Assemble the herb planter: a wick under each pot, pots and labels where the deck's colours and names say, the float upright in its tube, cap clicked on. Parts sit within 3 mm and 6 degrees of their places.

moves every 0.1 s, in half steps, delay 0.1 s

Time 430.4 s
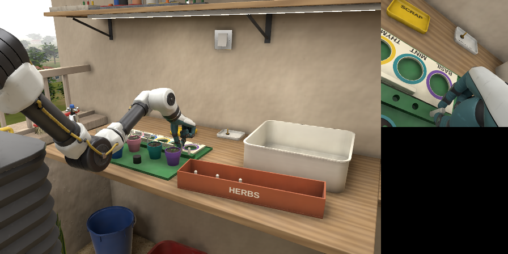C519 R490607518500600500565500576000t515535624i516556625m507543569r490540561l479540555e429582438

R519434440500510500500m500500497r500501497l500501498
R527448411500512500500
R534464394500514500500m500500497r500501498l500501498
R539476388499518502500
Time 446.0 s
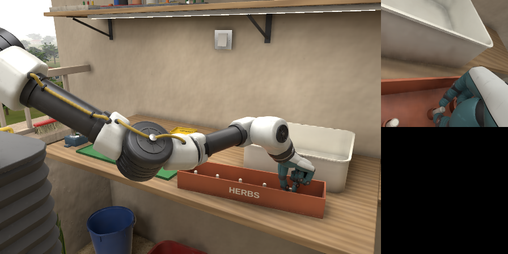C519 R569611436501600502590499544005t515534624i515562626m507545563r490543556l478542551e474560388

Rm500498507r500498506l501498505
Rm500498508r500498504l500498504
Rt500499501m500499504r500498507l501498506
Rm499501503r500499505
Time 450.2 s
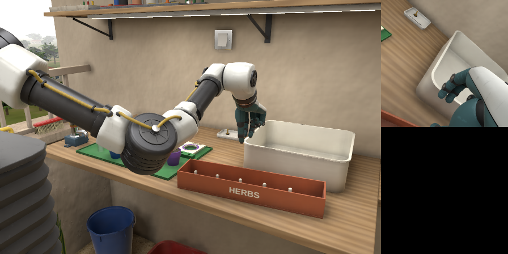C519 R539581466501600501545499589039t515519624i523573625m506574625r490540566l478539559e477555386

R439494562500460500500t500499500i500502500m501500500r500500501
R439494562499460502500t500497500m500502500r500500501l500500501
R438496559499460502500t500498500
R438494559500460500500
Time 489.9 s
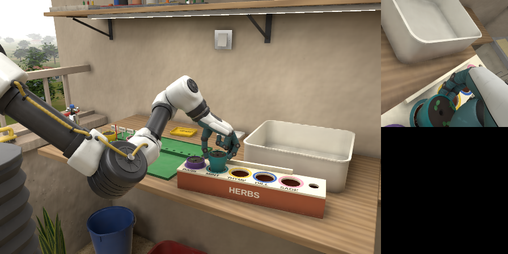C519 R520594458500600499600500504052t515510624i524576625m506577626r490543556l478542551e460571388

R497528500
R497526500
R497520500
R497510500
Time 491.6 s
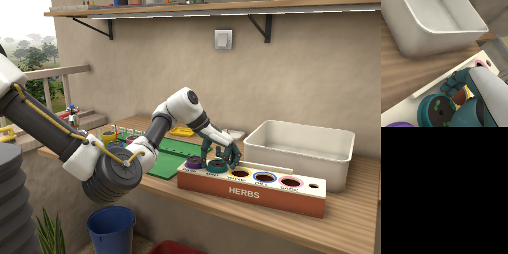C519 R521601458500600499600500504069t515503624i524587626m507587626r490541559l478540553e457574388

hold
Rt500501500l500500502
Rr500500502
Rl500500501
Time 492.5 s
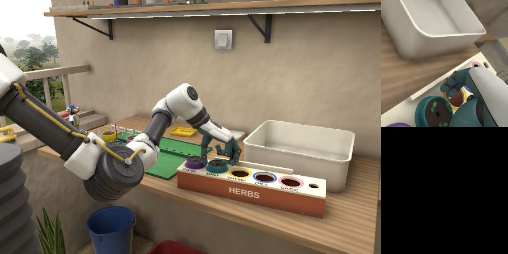C519 R520597458500600499600500504065t515506624i524587626m507587626r490540566l479539559e459572388

R434466554500476500500
R416478570500470500500
R408488577500464500500
R407494579500460500500
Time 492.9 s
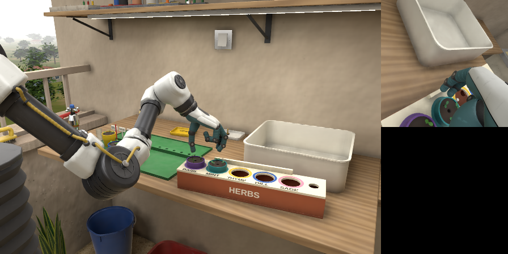C519 R509590467500600499598500519065t515507624i524587626m507587626r490540566l479539559e453577397

R412496572500458500500
R417496568502458501500
R422496565502458501500
R424496561500460500500t500498500i500502500m500502500
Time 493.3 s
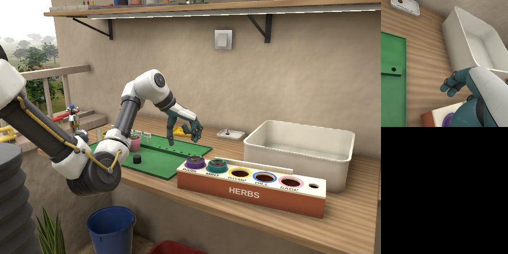C519 R491590483500600499589500546065t515507624i524587626m507587626r490540566l479539559e440584410

R425496560500460500500
R428496559500458500500
R429496558502458501500
R430496556502460501500
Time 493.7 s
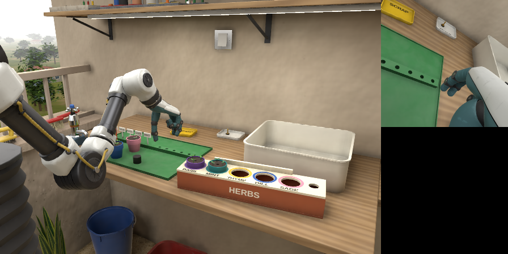C519 R476590495501600499572500569069t515505624i524589626m507589626r490540566l479539559e428586420

R428496556500460500500
R429494558500458500500
R430496556502458501500
R429496558502458501500
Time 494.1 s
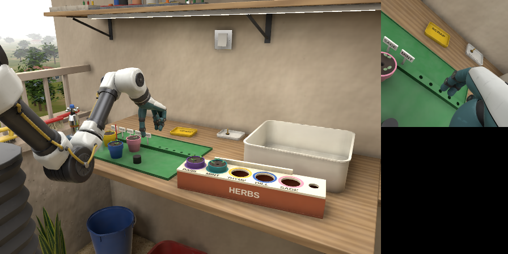C519 R462590507501600499549500587069t515505624i524589626m507589626r490540566l479539559e419585428

R428496556500460500500
R425494560500460500500
R424496561502460501500
R423496563502460501500
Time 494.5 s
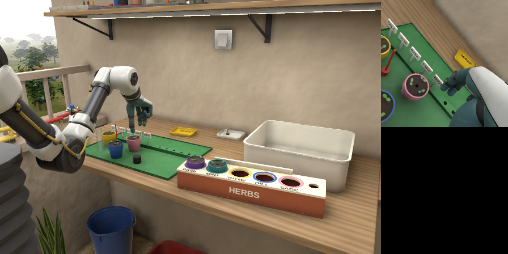C519 R448589519500600499522501598069t515505624i524589626m507589626r490540566l479539559e411581437

R419496565502458501500
R417496568500458500500
R412502572500460500500
R408510574503462500500
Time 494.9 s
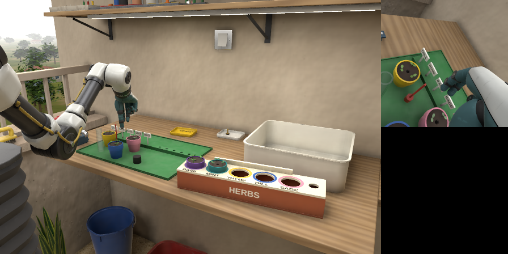C519 R432589532500600500493500600069t515505624i524589626m507589626r490540566l479539559e404574445

R417524564503468500500
R434534551502476501500
R461538531500484500500
R482532514500490500500
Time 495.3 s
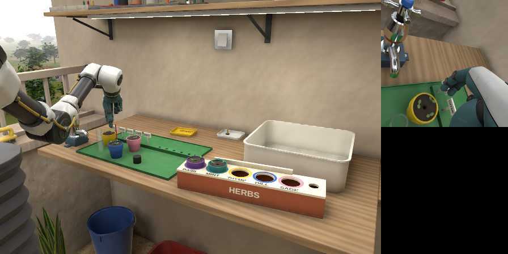C519 R416594546500600500470500595069t515505624i524589626m507589626r490540566l479539559e398566453

R493518503
hold
hold
hold
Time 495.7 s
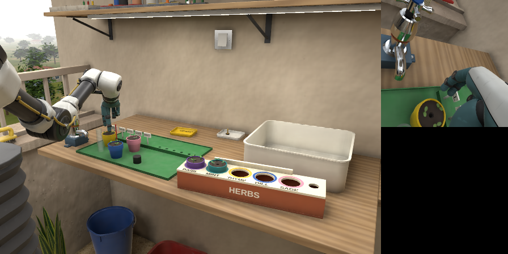C519 R414599548500600499466500594069t515505624i524589626m507589626r490540566l479539559e398566454

hold
hold
R497514498
R497528498501500498500
R498534496
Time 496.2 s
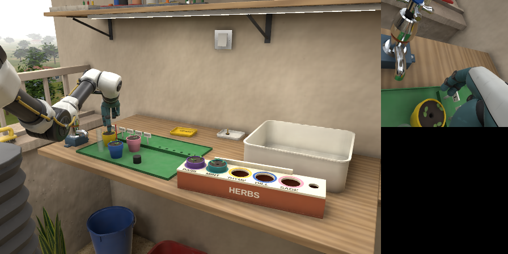C519 R414600548500600500466500594069t515505624i524589626m507589626r490540566l479539559e398566453

R498526499t500506500i500496500m500495500
R498516499
R497508498i500496500m500495500
R497500498t500505500i500496500m500495500
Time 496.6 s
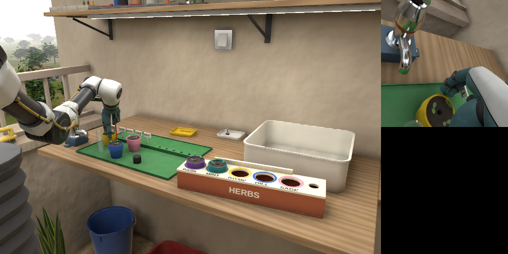C519 R414606548500600500466500594062t515509624i524586626m507585626r490540566l479539559e398567452

Rt500499500i500496500m500494500
Ri500496500m500494500
Rt500498500i500495500m500494500
Ri500495500m500499499
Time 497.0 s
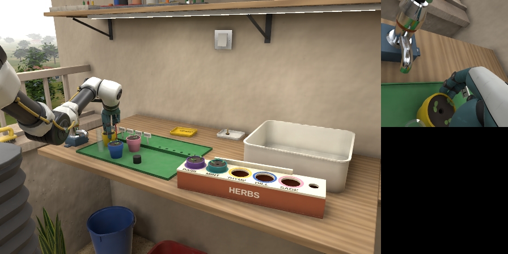C519 R414607548500600500466500594056t515509624i524581626m507579626r490540566l479539559e398568452

Ri500495500
Ri500494499
Rt500504500i500498500m500498500
Rt500510500i499497500m500495500r500500498l500501498
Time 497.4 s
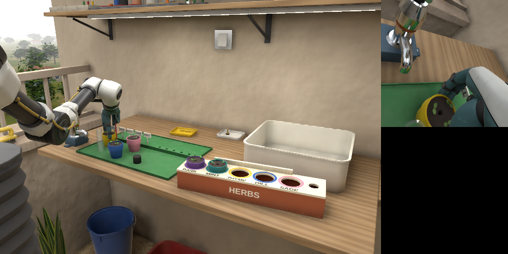C519 R414607548500600500466500594055t515507624i524576625m507578625r490540566l479539559e398568452

Rt501512500r500500497l501500497
R498494499i499495499m500495499l501501497
R498480499i500494499m500494499r500500497l501501497
R498460499502502501500r500500497
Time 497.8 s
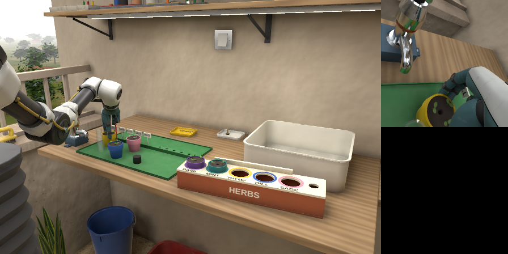C519 R414606548500600500466500594052t515510625i524577626m507577625r490540563l479540557e398568452

R500430497502508501500l500500498
R502404497500514500500r500500497l500500498
R507386493500520500500
R515378489498524499500r500501497l500501498
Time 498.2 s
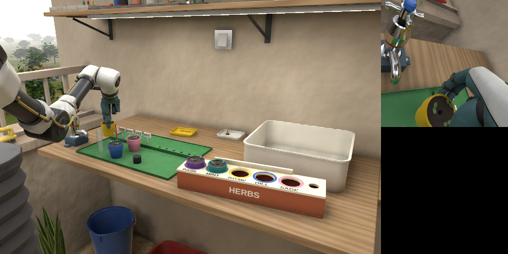C519 R415592547500600501472499596052t515509625i524577626m507576626r490540560l479540554e397566453

R530384482498528499500
R543388477500530500500
R566410466500530500500r499501499l500501499
R582432458500532500500
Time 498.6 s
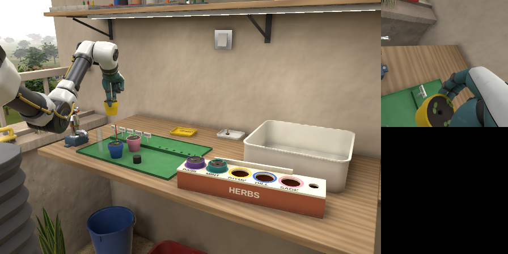C519 R422569544500600501492499600052t515509625i524577626m507576626r490541557l479541552e398561457

R597462451500534500500
R602486447500536500500r500501499l500500499
R604502444498536499500
R605504440498538499500
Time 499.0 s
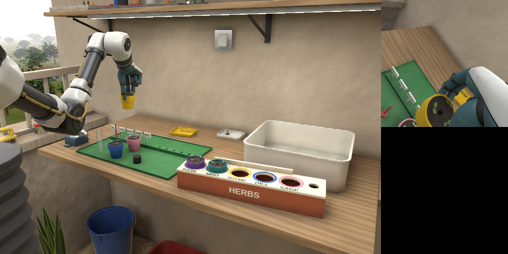C519 R442563534500600501516499599052t515509625i524577626m507576626r490542556l478542551e408562455

R601506437498538499500
R601506435500540500500
R599506433500542500500
R597506429500542500500
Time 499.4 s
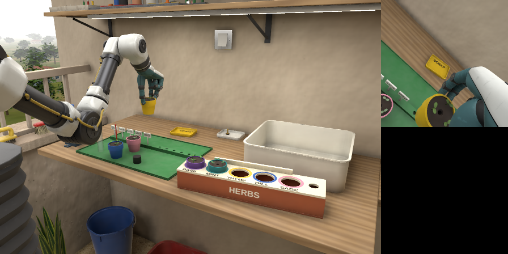C519 R464565521500600501543500590052t515509625i524577626m507576626r490542556l478542551e421567448

R594506430498542499500
R592506426498540499500
R591506425500540500500
R589506421500540500500
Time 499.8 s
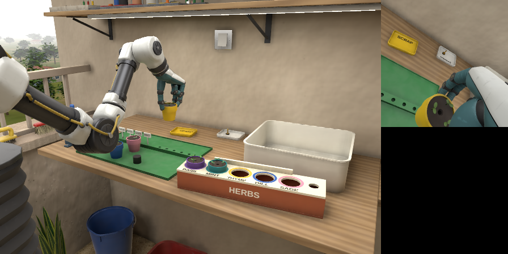C519 R484567507500600500567500574052t515509625i524577626m507576626r490542556l478542551e435570438

R588504418498540499500
R585504416498538499500
R583506415498538499500
R580506412500538500500
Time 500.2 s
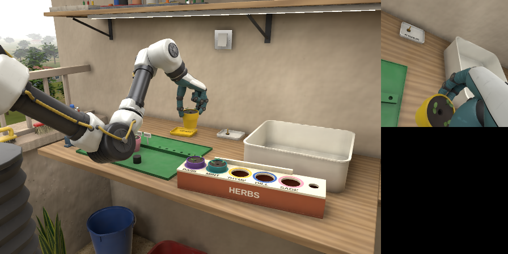C519 R502569490500600500585500553052t515509625i524577626m507576626r490542556l478542551e448570425

R578504411500536500500
R576504407501534498500
R574506408500532497500
R572512406498530499500
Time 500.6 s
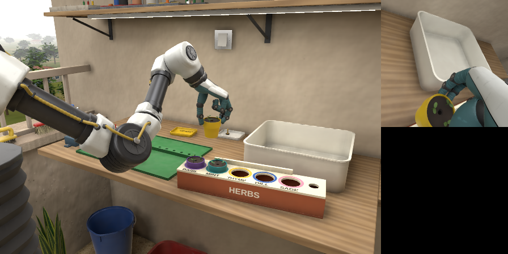C519 R519571472500600500595500530052t515509625i524577626m507576626r490542556l478542551e460567407

R570526410500528500500
R565540416500526500500
R549556434500522500500
R531564456500516500500
